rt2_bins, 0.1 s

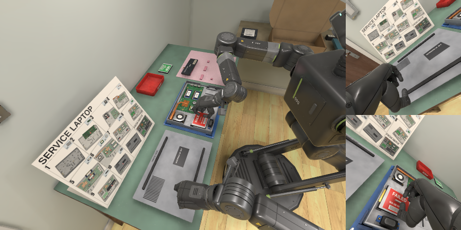R 497 -80 42, 6 -4 -100, 88 -47 7, 5, tips 17 32 106, 18 62 108, 6 43 74, -10 40 66, -22 39 60. L 595 301 70, 5 -2 -100, -92 38 -6, 11, tips 17 -28 106, 18 -66 108, 7 -43 74, -10 -40 66, -22 -39 59. Base. Camera 637 473 697, 0 -66 -76, -100 3 -3

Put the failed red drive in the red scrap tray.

0 128 128 123 128 128 128 241 128 128 128 128 128 128 128 128 128 128 128 128 128 128 128 128 128 128 128 128 128 225 128 128 128 128 128 128 128 128 128 128 128 128 128 128 128 128 128 128
